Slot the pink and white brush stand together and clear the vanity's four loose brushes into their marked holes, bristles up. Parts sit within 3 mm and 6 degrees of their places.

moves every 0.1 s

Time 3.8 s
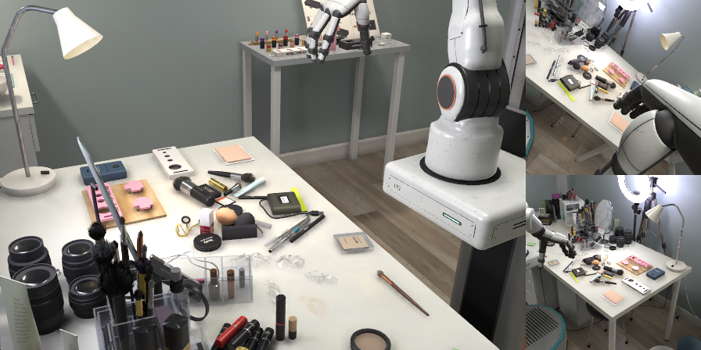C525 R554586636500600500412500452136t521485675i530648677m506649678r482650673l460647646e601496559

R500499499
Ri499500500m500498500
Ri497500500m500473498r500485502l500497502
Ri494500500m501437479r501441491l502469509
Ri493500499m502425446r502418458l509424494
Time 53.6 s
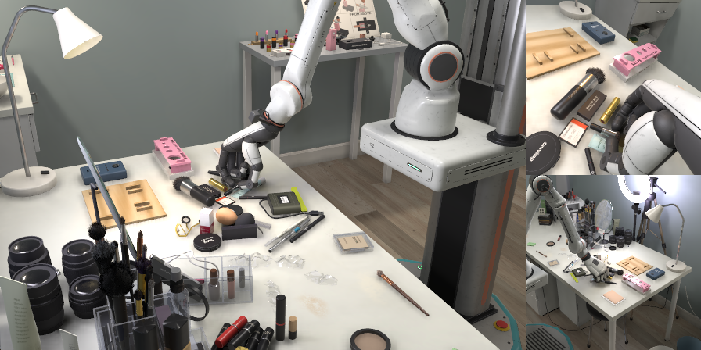C525 R482663581492595470425514565003t525549654i525584657m509561605r486557594l469556585e557505587

Rt500502501i501495500
Rt499503501i500495500
Rt499500500i500499499r500500499l501500499
Rt500502498i500497497m500500496r500500496l501501496
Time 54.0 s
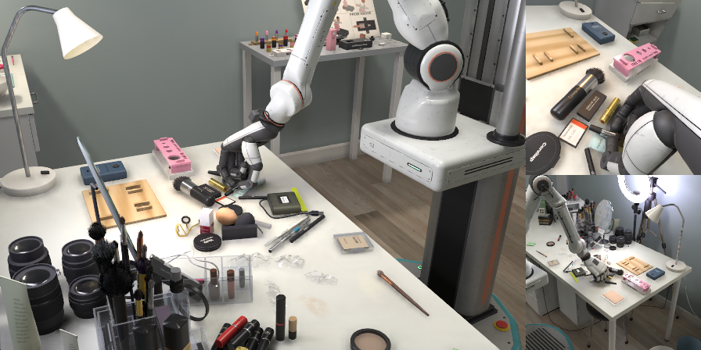C525 R482663581492595470425514565000t525550655i526581657m509561605r486557594l470556585e557505587

R500500500m500499495r500500496
R500498501t500504499i501496499m500500495r500500496l501501496
R501495501t500504499m500500495r500500496l501501497
R501492500t500503500i500498500m500500495r500500496l500501497
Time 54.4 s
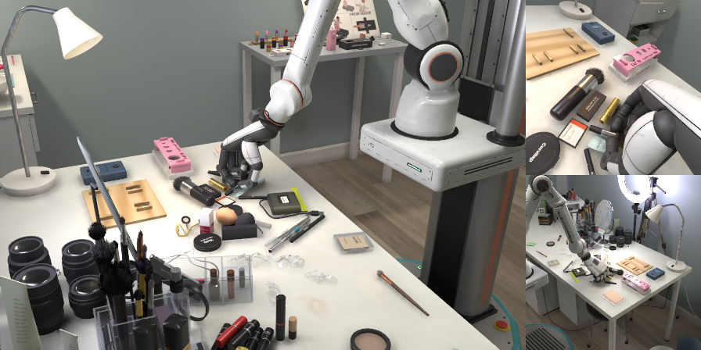C525 R482662581492595470425514565000t525549654i526581657m509561599r486557588l470557579e558504587

R500490500m500501497r500501497l500500497
R500488500r500502498l500500499
R501486500t500502499
R501486500
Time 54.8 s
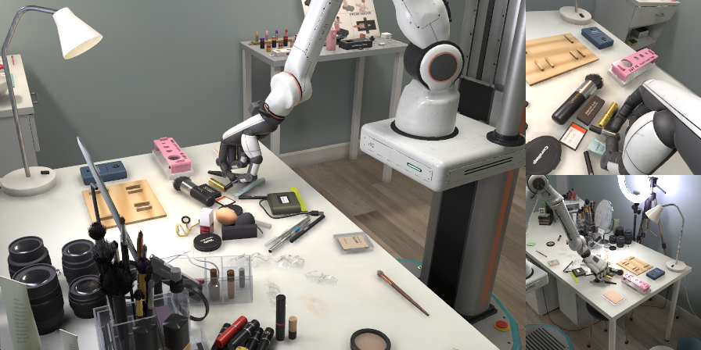C525 R482657581491595470425513565001t525550655i526581657m509562595r486559585l470557577e562502588

R501491500
hold
hold
R498491503502498500500
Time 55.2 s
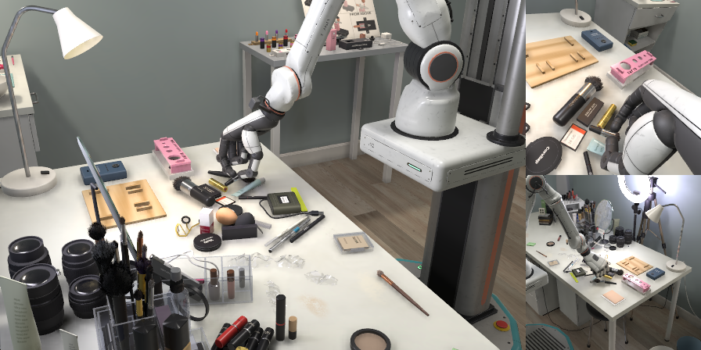C525 R482655581492595470425513565001t525550655i526581657m509562595r486559585l470557577e565501588

R495482506504495501500
R488477511509490504500
R483477516514486506500
R478478519517483507500
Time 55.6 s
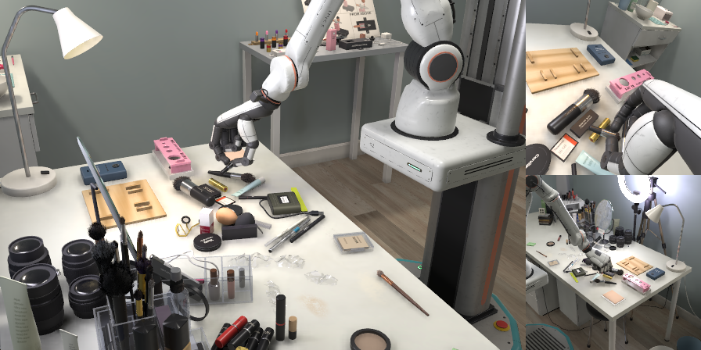C525 R477647586490598482416502555001t525549655i526581657m509562595r486559585l470557577e570498589

R477481519518482507500
R476484517518482507500i500497498m500500501
R477487516518483507500t500504498i501496498m499500500
R478489515519483507500m500500499r499501499l500500499
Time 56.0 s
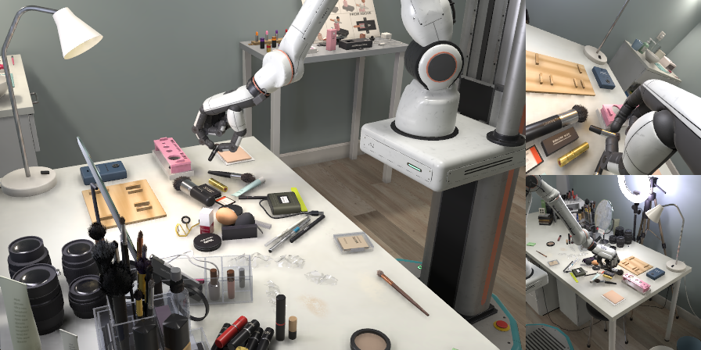C525 R466640595483598506406482527001t524549655i526581657m509562596r486559585l470557577e569498591

R478490515519483507500i501495498m500501498r499501498l500501498
R478492516519483507500t501505498m500501497r500501497
R479495517519484506500l501501498
R479495518520484507500m500500498
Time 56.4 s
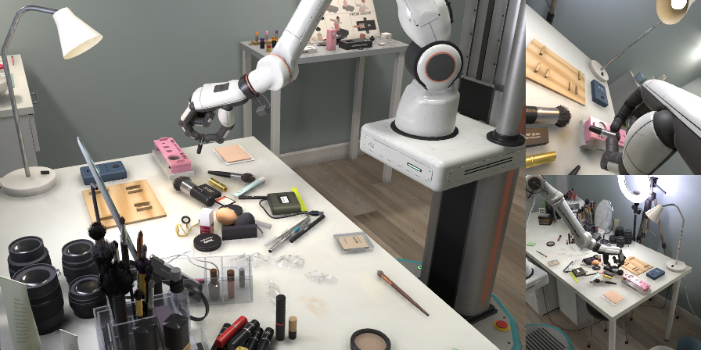C525 R456636603470591528405470495001t525549655i526580657m509563593r486560582l469559575e564500593

R479495519519484507500
R479496519519483507500
R479496520519483507500
R481497519519483507500
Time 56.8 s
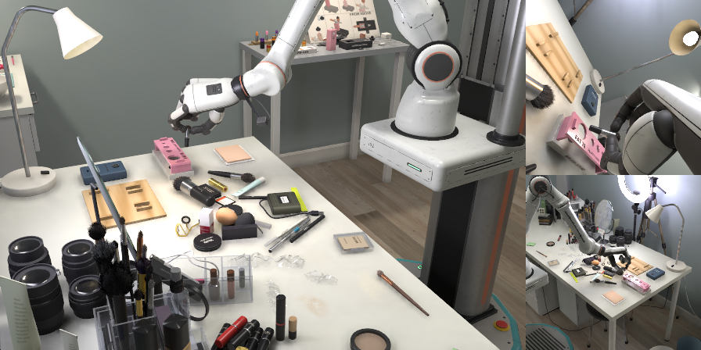C525 R445633613452576544413468462001t525549655i526580657m509563592r486560582l469559574e557504597

R482498518518483507500
R482498517518482507500
R483499517518483506500
R484501516519483506500
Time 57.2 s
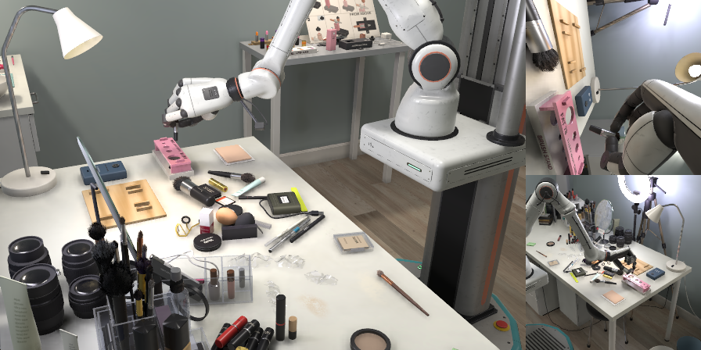C525 R436632620434558548430476433001t525549655i526580657m509563592r486560582l469559574e551510604

R485502515519483505500
R487505515518484505500
R489508514517485504500
R493512510512489503500
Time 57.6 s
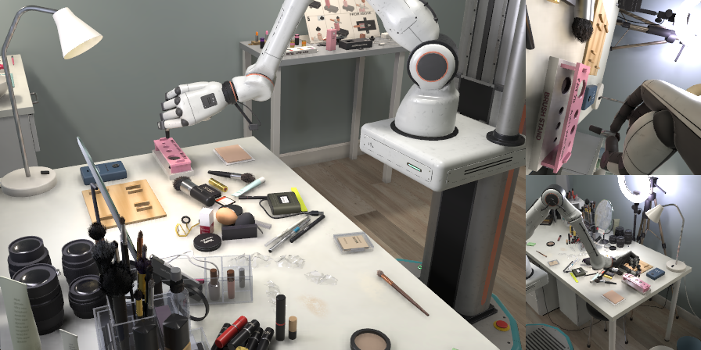C525 R429633626419540544450494414001t525549655i526580657m509563592r486560582l469559574e545516612

R496513507507493502500
R499509503503497501500
Rt500504498i500496498
Rt500503499i500497499m500500502r499500501l500499501
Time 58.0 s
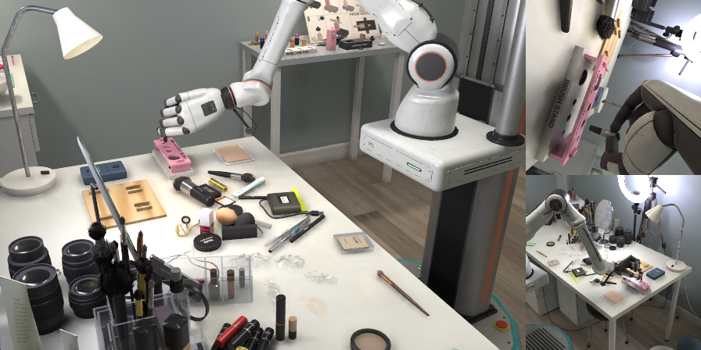C525 R427637628416535541456499410001t525549655i526580657m509563592r486560582l469559574e542520615

Rm500500503r500499502l500499502
Rm500499503r500499502l501499502
Rm500500503r500500502l501499502
hold
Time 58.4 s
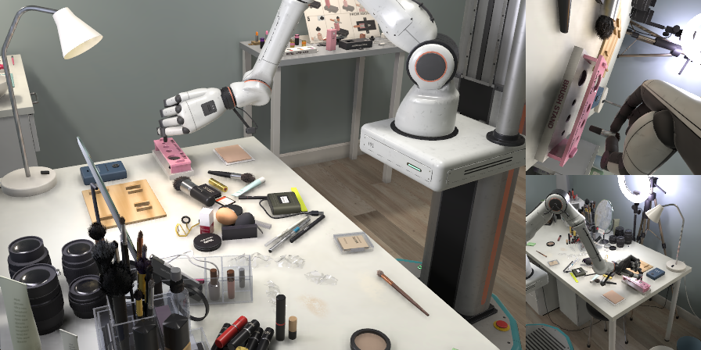C525 R428637628416536541456499410001t525549655i526581658m509562595r486559585l470557577e542520615

R502498499
hold
hold
hold
R501503500
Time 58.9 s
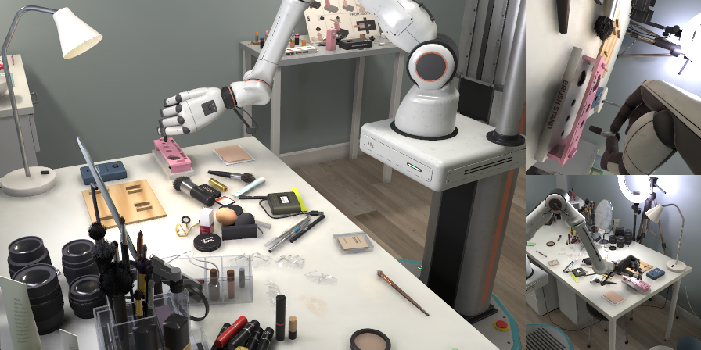C525 R428637628416536541456499410001t525550655i526581658m509563596r486559585l470557577e542520615

R501506500499500499500
R501508500
R501508500
R501510500
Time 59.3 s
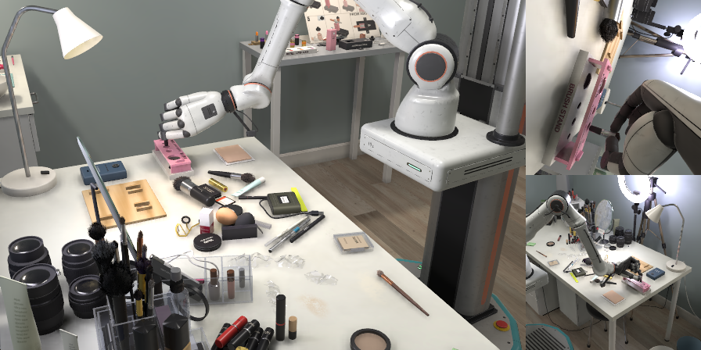C525 R428641628416537541456499410001t525550655i526581658m509563596r486559585l470557577e541522616

R501511500
R501511500
R501511500
R501509499
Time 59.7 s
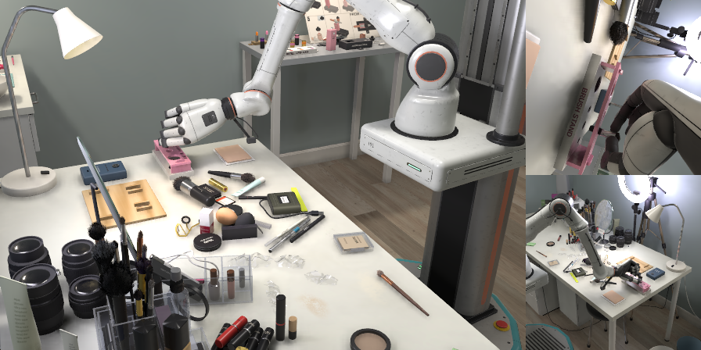C525 R428646628417537541456498410001t525550655i526581658m509563596r486559585l470557577e538526617

R501506499
R501505500
R501504500
hold
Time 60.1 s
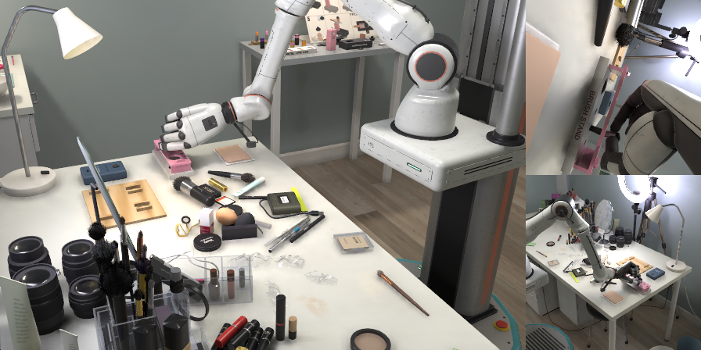C525 R428649628416537541456499410001t525550655i526581658m509563596r486559585l470557577e536528618

hold
hold
R499497500500500499500
R498496499
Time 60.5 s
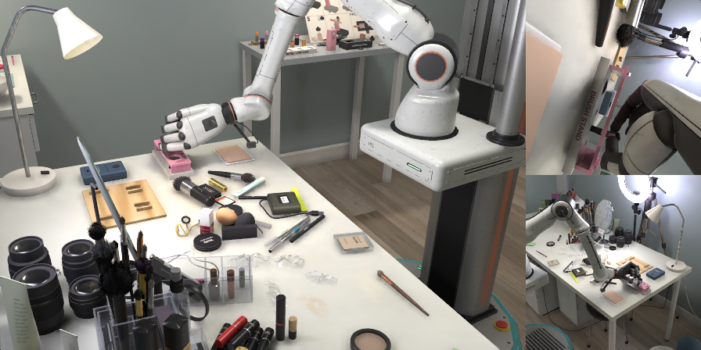C525 R428649628417537541456499410001t525550655i526581658m509563596r486559585l470557577e536528617

R499498499
R501502499
R501502500
hold
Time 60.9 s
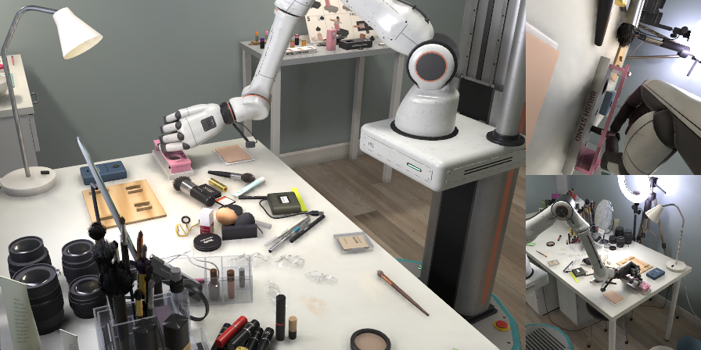C525 R427649628417538541456499410001t524550655i526581658m509563596r486559585l470557577e536528617

hold
hold
Rt500502499i500498499
Rt501500500i500499500
Rt500499500i500501500
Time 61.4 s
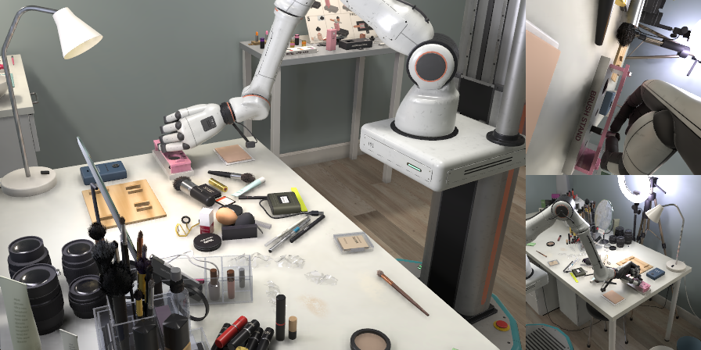C525 R427649628417538541456499410001t525549655i526581658m509563596r486559585l470557577e536528617

Rt500498500i500502500
Rt500497500i500503500
Rt500495500i499507500m500499502r500499502l500499502
Ri499507499m500500503r500500503l501498503
